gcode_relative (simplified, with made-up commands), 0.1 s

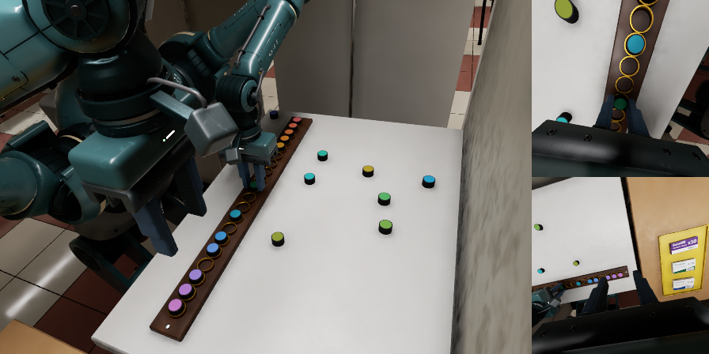R 400 -311 280, 0 0 -100, 0 -100 0, 44. L 288 14 34, 0 -1 -100, -100 0 0, 22. Base. Camera 607 -492 532, -38 67 -63, 91 40 -12

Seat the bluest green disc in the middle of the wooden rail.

T2 G91 G1 X0.0 Y0.0 Z0.0 A0.0 B0.0 C0.0 S37.4
